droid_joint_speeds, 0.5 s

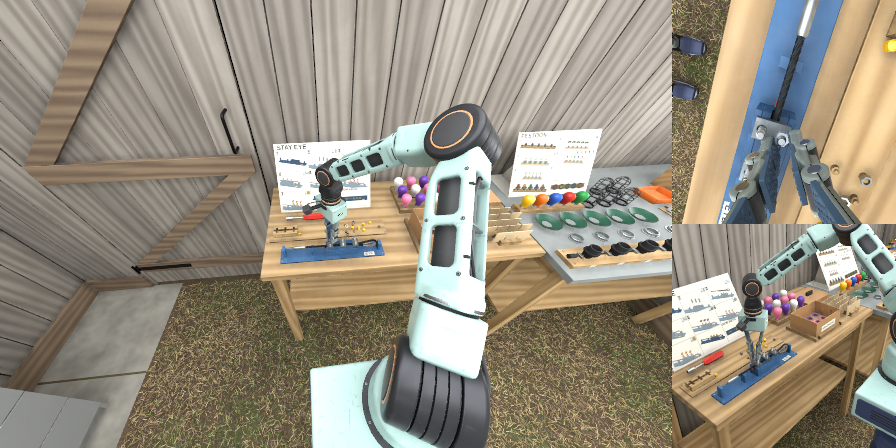R joints 27 55 52 98 -53 54 105, 542 79 82, 0 0 -100, 86 52 0, 12. Torso joints 439. Base. Camera -1 126 725, 68 -8 -73, -12 -99 0

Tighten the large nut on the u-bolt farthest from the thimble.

[0.10, 0.15, 0.22, -0.02, -0.21, 0.15, -1.26, 0.80, 0.000, 0.000, 0.000, 0.000]
